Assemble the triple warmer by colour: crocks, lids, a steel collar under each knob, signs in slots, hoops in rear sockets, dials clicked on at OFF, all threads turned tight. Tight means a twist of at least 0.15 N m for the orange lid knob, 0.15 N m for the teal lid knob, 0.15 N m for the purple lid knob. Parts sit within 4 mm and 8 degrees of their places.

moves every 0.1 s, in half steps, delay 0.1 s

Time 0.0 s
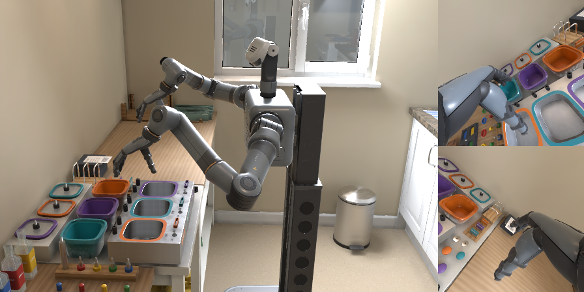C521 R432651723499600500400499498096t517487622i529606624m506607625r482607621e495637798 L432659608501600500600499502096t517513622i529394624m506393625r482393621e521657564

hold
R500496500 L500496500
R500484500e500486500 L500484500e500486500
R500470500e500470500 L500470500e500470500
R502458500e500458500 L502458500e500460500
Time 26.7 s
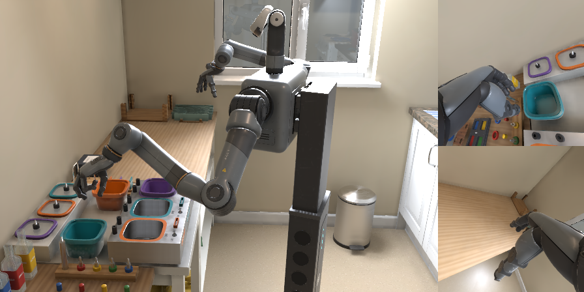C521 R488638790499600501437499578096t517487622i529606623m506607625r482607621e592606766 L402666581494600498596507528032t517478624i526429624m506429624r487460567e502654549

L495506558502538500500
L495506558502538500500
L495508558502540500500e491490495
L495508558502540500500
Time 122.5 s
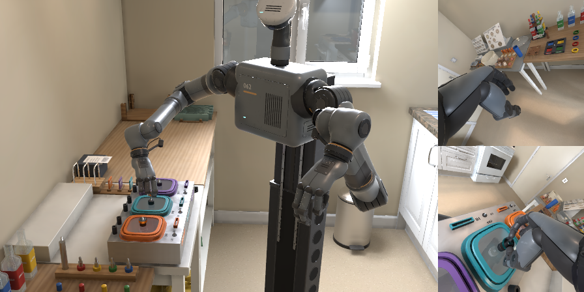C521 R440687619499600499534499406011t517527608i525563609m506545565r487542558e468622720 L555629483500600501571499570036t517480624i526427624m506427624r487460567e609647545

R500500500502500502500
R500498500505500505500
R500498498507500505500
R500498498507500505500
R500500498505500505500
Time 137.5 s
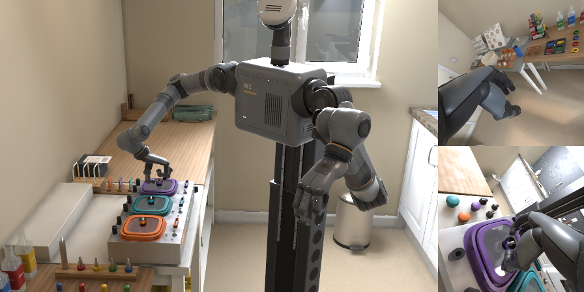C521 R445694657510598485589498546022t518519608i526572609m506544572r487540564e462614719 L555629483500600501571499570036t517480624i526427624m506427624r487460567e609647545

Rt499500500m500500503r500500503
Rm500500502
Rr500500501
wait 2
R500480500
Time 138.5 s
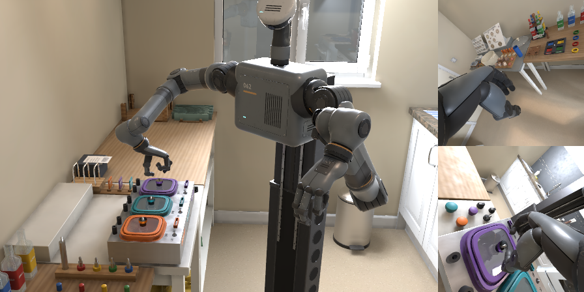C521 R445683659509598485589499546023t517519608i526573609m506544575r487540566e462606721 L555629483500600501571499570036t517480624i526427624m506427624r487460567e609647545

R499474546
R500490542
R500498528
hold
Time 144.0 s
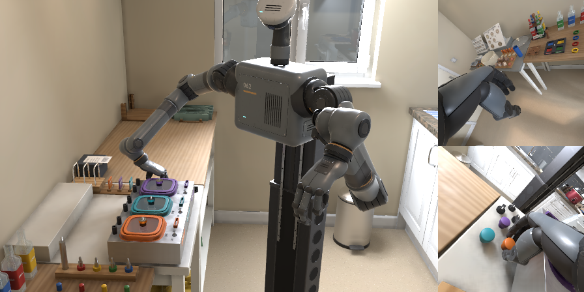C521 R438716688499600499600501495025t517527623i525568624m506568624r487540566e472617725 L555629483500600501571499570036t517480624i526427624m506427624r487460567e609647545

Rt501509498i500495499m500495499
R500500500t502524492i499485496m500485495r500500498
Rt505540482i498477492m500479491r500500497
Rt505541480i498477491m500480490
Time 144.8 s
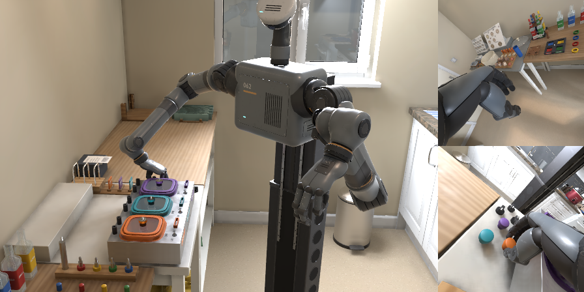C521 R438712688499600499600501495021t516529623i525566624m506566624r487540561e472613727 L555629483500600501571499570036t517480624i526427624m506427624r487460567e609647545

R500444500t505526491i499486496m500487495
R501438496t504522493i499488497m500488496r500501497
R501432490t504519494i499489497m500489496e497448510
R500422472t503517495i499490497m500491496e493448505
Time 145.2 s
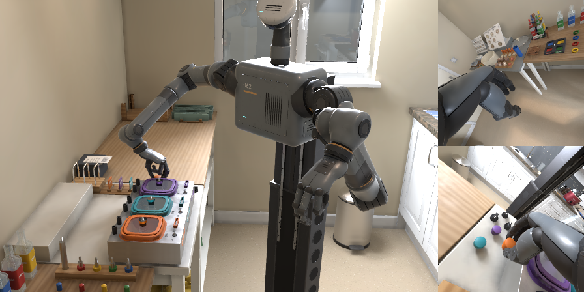C521 R438697686499600500600501495022t517528623i525566625m506566625r487541558e472603729 L555629483500600501571499570036t517480624i526427624m506427624r487460567e609647545

R500416449t503516496i499491498m500492497r500501499e492458501
R501424429t502516496e483474491
R501436415t502520494i499490497m500491496r500501499e472486482
R500448407i499489496
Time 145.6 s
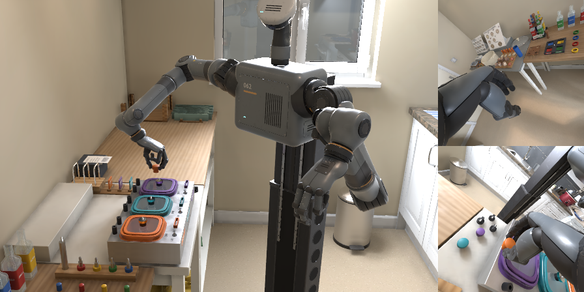C521 R438681671499600500600501495022t517527623i525566625m506566624r486542557e468596728 L556629483500600501571499570036t517480624i526427624m506427624r487460567e609647545

R500460403
R501466401t503521494
R501472397t503524492i499488497m500489496
R501478397t503526491i499487496m500488495
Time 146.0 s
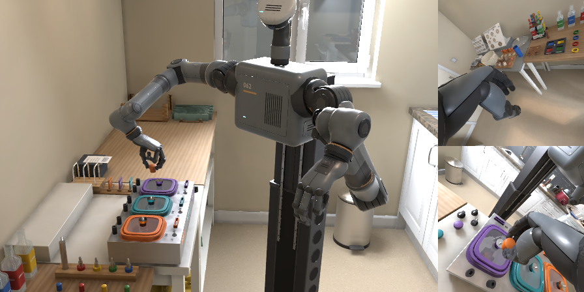C521 R439675652499600500600501495022t517528623i525566624m506566624r486542556e460602720 L555629483500600501571499570036t517480624i526427624m506427624r487460567e609647545

R500482395t503527491
R500486393t503526491
R500490393t503525491
R500494393t503524492
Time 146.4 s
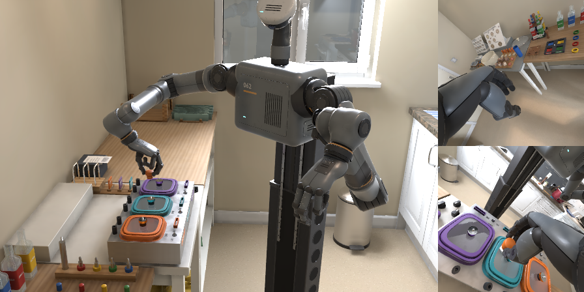C521 R439671626499600500600501495021t517528623i525566625m506566624r486542556e451614705 L555629483500600501571499570036t517480624i526427624m506427624r487460567e609647545

R502496393t503523492i499488496m500489496
R502500393t503522493
R502506393
R502512395t503521493i499489497m500490496
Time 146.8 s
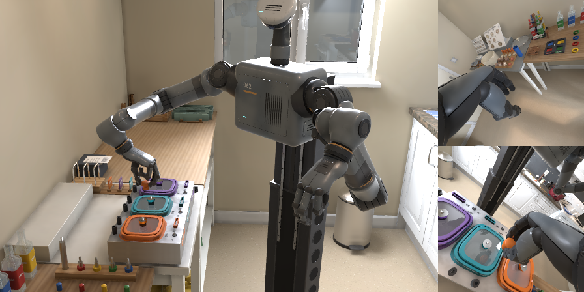C521 R439672603500600500600500495021t517528623i525566624m506566624r486542556e446623685 L555629483500600501571499570036t517480624i526427624m506427624r487460567e609647545

R501518397
R502528409
R501534425
R501530456
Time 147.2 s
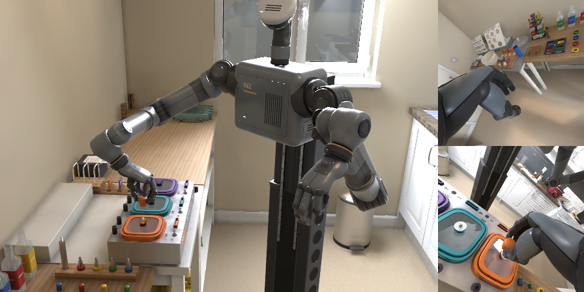C521 R440677585500600500600500495022t517528623i525566625m506566624r486542556e445628665 L555629483500600501571499570036t517480624i526427624m506427624r487460567e609647545

R499522482
R498512498
hold
R500502502
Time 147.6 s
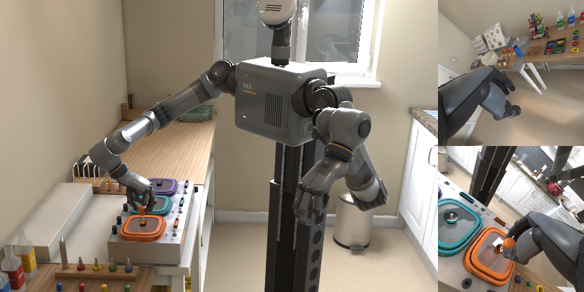C521 R439680583499600500600501495022t517528623i525566625m506566624r486542556e446629663 L555629483500600501571499570036t517480624i526427624m506427624r487460567e609647545

R500500500498500500500
hold
hold
hold
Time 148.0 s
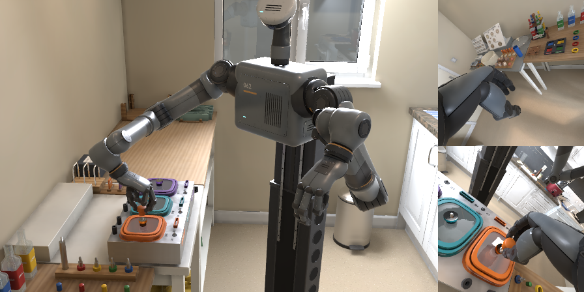C521 R439680583500600499600500495022t517528623i525566625m506566624r486542556e446629663 L555629483500600501571499570036t517480624i526427624m506427624r487460567e609647545

hold
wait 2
R500506500504500499500
R500510500509500497500
R500510498507500497500
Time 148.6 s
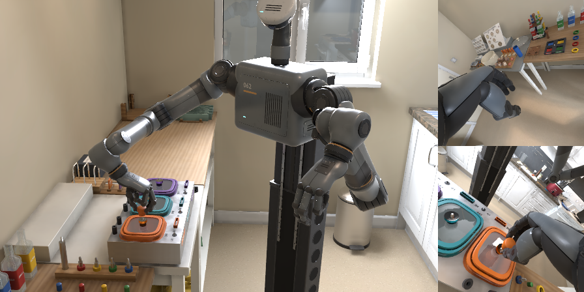C521 R439681583501600502600500495022t517528623i525566625m506566624r486542556e446629661 L555629483500600501571499570036t517480624i526427624m506427624r487460567e609647545

R500508498
R500506500
R502506502
hold
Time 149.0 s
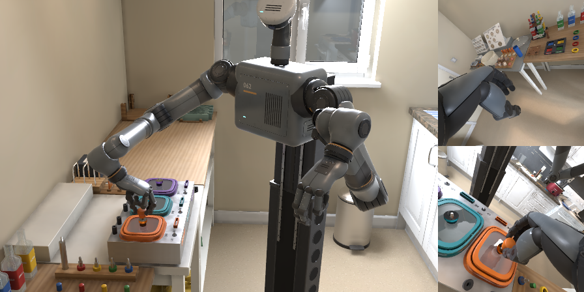C521 R439683583501600503600499495022t517528623i525566625m506566624r486542556e446629660 L555629483500600501571499570036t517480624i526427624m506427624r487460567e609647545

R500504500
hold
R500502500
hold
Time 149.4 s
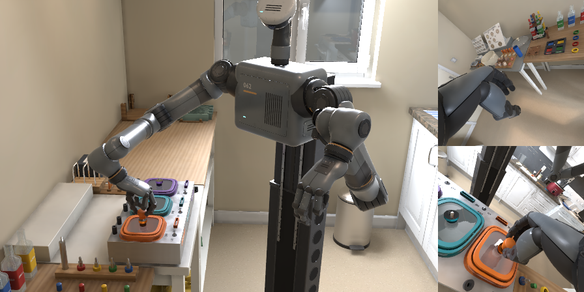C521 R439683583501600503600499495022t517528623i525566625m506566624r486542556e446629660 L555629483500600501571499570036t517480624i526427624m506427624r487460567e609647545

hold
hold
R500502502496500501500t501516496i499491498m500492497
R502504502491508503500t501512497i500493498m500493498
R502504502493544503500t500510497i500494498m500495498
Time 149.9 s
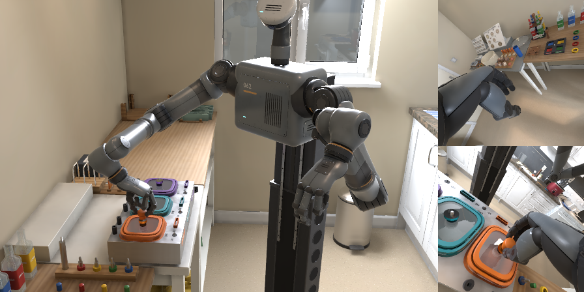C521 R440684583500600500600500493022t517527623i525566625m506566624r486542556e446630663 L555629483500600501571499570036t517480624i526427624m506427624r487460567e609647545

R502502502498580502500t501508498
R501502504500600500500t501507498i500496499m500496498
R499500504500602500500t501506499m500496499e524512593
R500500502500602500500i500497500m500497499
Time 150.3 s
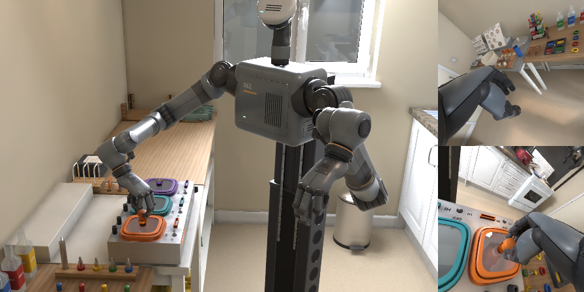C521 R440684583499600499574500432023t516526623i525566624m506566624r486542556e451634680 L555629483500600501571499570036t517480624i526427624m506427624r487460567e609647545

R502502500500604500500t501506499
R502502500500604500500t502505499r500500501e551530564
R504502501498602500500i500497499
R504502501498604500500m500497499r500500502e573560523
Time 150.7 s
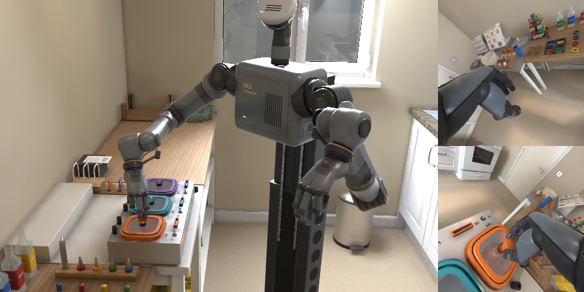C521 R440683583500600499506499400024t516526623i525566625m506567624r486542557e461639694 L556629483500600501571499570036t517480624i526427624m506427624r487460567e609647545

R502502500500604502500
R502502498500604502500
R502502498500604502500r500499501
R502502498500604500500
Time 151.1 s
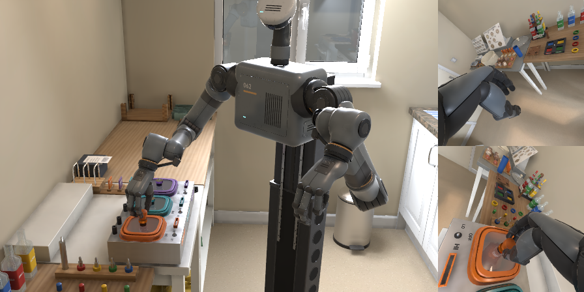C521 R440683583500600497435498424024t517526623i525567624m506567624r487542559e477654689 L556629483500600501571499570036t517480624i526427624m506427624r487460567e609647545

R500502498502604500500t500503500i500498500m500498500
R500502498502604500500t500501500i500499500m500499500r500501500
R502502498502590500500t500499500i500501500m500501500
R502500498502516500500i500502500m500502500
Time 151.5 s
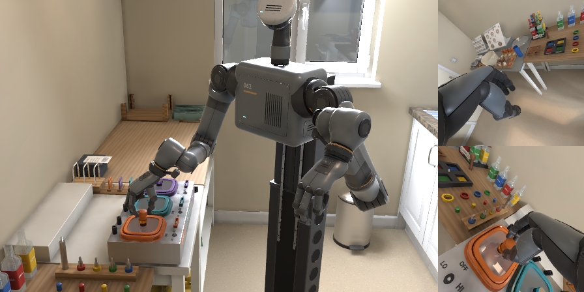C521 R440683582500600497401500488026t517525624i525567625m506568625r487542559e489662671 L556629483500600501571499570036t517480624i526427624m506427624r487460567e609647545

R502500500502436502500t500498500i500502500m500502500e469484558
R499500506500398502500t500497500i500503500m500502500
R499500508500392500500t500496500i500504500m500503500
R499498504500390498500t500497500m500503500r500499502
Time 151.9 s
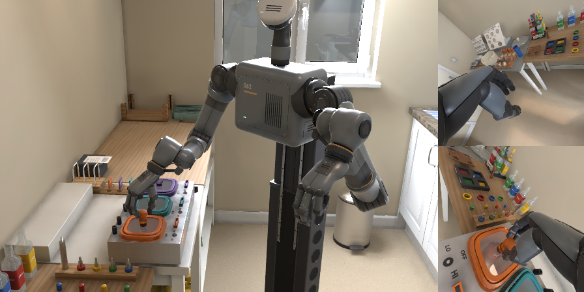C521 R440683584499600498434498425032t517522624i526572625m506571625r487543559e480656686 L555629483500600501572499570036t517480624i526427624m506427624r487460567e609647545

R500500498500390498500e414428558
R499498496498390500500r500499501
R496498499498390500500r500499502
R495498503500390498500r500499504e422432482
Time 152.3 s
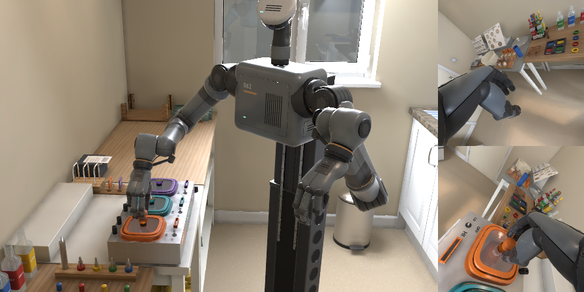C521 R440684583499600499500499400034t517521624i526572625m506572625r487541561e461640695 L556629483500600501571499570036t517480624i526427624m506427624r487460567e609647545

R496498501500392498500r500499505
R498498498498390498500
R498498498500390498500
R499498496500388498500
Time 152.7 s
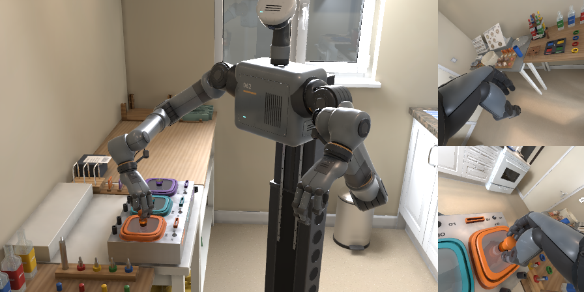C521 R440684584499600499573500431035t517521624i526572625m506572625r487540566e449631682 L555629483500600501571499570036t517480624i526427624m506427624r487460567e609647545

R499496496500388498500t500503500i500497500m500497500r500500501
R500496498500388498500t500505500i500495500m500495500
R500498498502404498500t500505500i500495500m500495500
R500498498502480500500t500505500i499495500m500500499
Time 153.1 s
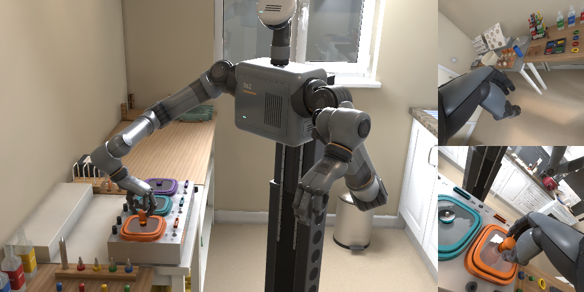C521 R439684583500600498600500502027t517525624i526569625m506568625r487540566e445628661 L555629483500600501571499570036t517480624i526427624m506427624r487460567e609647545

R502498500502562500500t500504500i500499500m500502500
R501500506500602500500t500502500i500498500m500498500
R501500508498610500500t501505499i500497499m500496500r500500498
R501500504500612500500t502504499r500500497
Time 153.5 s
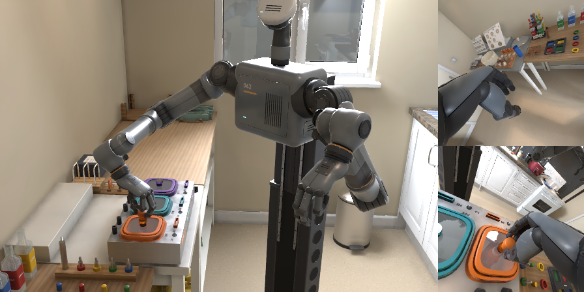C521 R440684583499600499584500445025t516527624i525567625m506569625r487540566e448631677 L555629483500600501572499570036t517480624i526427624m506427624r487460567e609647545

R502500500500612500500t501505499i500496499m500495499
R502500498500610500500r500500497
R502500498498610500500r500500497e554534561
R502500498498608500500
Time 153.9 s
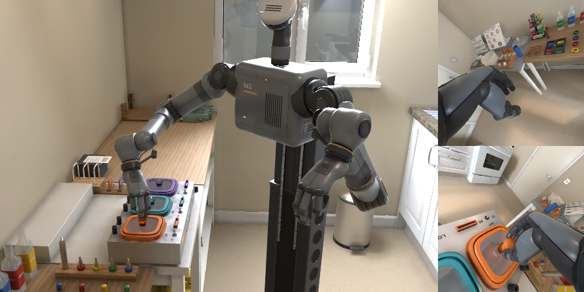C521 R440684583500600499516499401024t517526624i525566625m506567625r487540562e457635694 L556629483500600501571499570036t517480624i526427624m506427624r487460567e609647545

R502500500498608502500r500501498e579574510
R502500498500610502500
R502500498500612502500
R501500496500612502500
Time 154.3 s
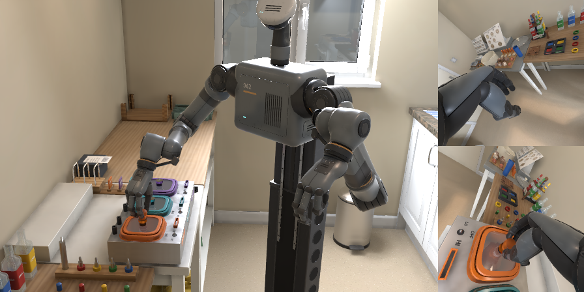C521 R440683583500600498440499420024t516527624i525566625m506567625r487541560e474651691 L555629483500600501571499570036t517480624i526427624m506427624r487460567e609647545

R500500498500612502500t501504499i500498500m500497499r500500499
R500500498500612500500t500501500i500499500m500499500r500500499
R503500496502604500500t500499500i500501500m500501500r500500501
R502500498502566502500t500499500m500502500r500500501
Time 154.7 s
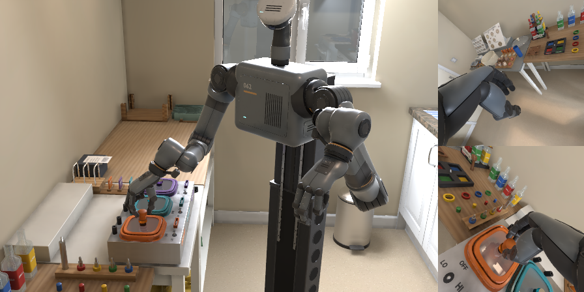C521 R440684583500600497401500488025t516526624i525567625m506568625r487541560e487661672 L555629483500600501571499570036t517480624i526427624m506427624r487460567e609647545

Rt500498500i500502500m500502500
R502500500t500497500i500503500m500502500
Rt500496500i500505500m500504500r500500501
Rr500499503
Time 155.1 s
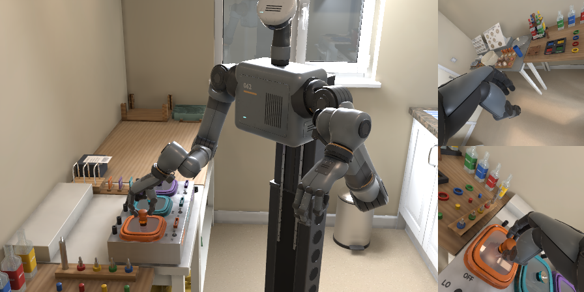C521 R440684583499600497400499498033t516522624i526571625m506572625r487541561e488662669 L555629483500600501571499570036t517480624i526427624m506427624r487460567e609647545

Rr500499504
R500500498500490500500r500499504
R500500500500452498500r500500503e474488551
R499500504500412498500r500500502
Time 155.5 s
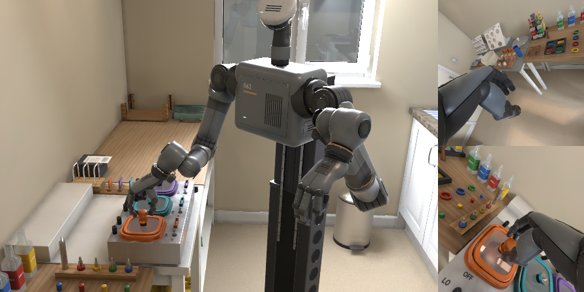C521 R440684582499600498401499483035t516521624i526573625m506573625r487540565e486661673 L556629482500600501571499570036t517480624i526427624m506427624r487460567e609647545

R499498508500394500500m500499500
R499498506498390500500e440448590
R497498504498388500500
R498498502498390500500
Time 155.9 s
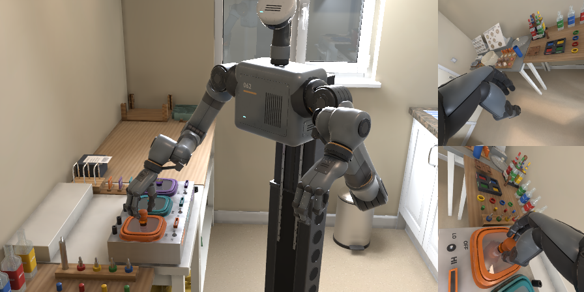C521 R440684583500600499444499417035t516521624i526573625m506572625r487540566e473650691 L555629483500600501572499570036t517480624i526427624m506427624r487460567e609647545

R496498499498392500500
R496498501500392500500
R494498501500390498500e423428476
R494498501498390498500
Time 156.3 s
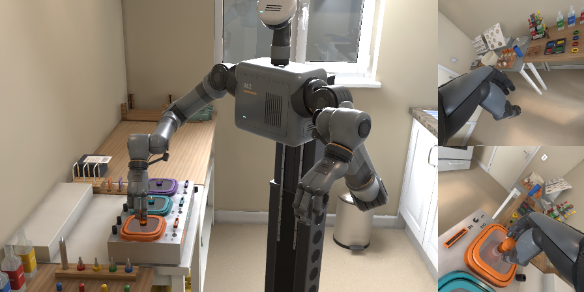C521 R440684584499600500522500402035t516521624i526573625m506572625r487540566e455634693 L555629483500600501571499570036t517480624i526427624m506427624r487460567e609647545

R498496498498390498500
R501496496500390498500
R501496496500388498500
R501498496500388498500t500504500i500496500m500495500
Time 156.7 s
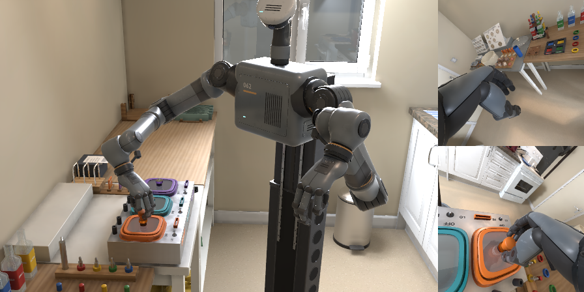C521 R440684583499600499586500449035t516521624i526573625m506572625r487540566e447629676 L555629483500600501571499570036t517480624i526427624m506427624r487460567e609647545

R500498498500390498500t500506500i499494500m500494500
R500498498500410498500m500494500
R500498500502488500500t500505500i500499500m500495500
R500498502502568500500t501502499i500498499m500498499
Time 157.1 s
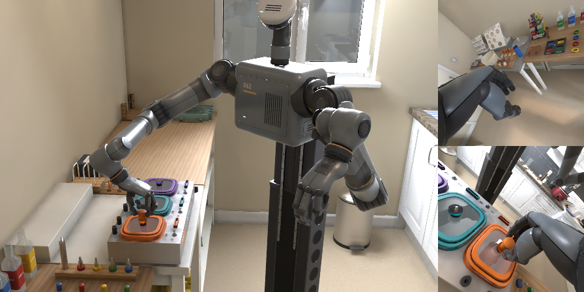C521 R440684582499600499600501499025t516526624i525569625m506566625r487540566e445627662 L556630482500600501571499570036t517480624i526427624m506427624r487460567e609647545

R499500506500604500500t501504499i500497499m500498499r500500498
R499500508500610500500t502506498i500495499m500497498r500500497
R499498504500612500500m500497499
R502500502500612500500r500500497
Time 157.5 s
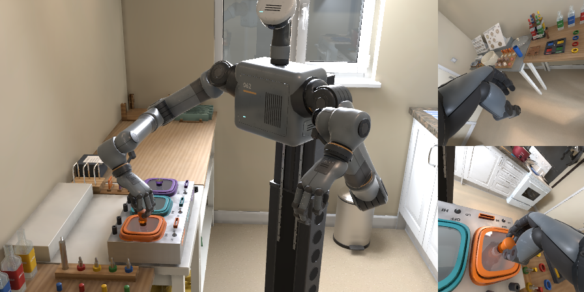C521 R439684583499600500561500421024t516526623i525568625m506565625r487540564e449630682 L555629483500600501572499570036t517480624i526427624m506427624r487460567e609647545

R502500500498612502500r500500497
R504498501498612502500t501506499e551532564
R504498501498612500500
R504500499498610500500r500501498e577578510
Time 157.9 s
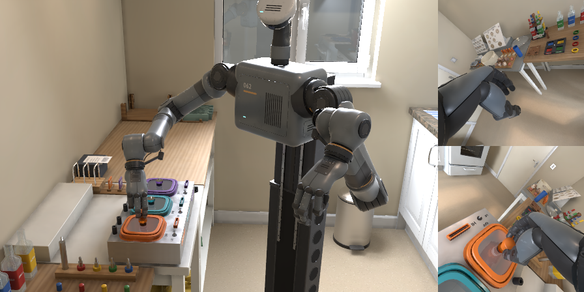C521 R440684583500600499484499401024t516526623i525567625m506565625r487540561e459636696 L555629483500600501572499570036t517480624i526427624m506427624r487460567e609647545

R507500497498610502500
R507498497498612502500
R505500497500612502500
R505500495500612500500t501504500i500497500
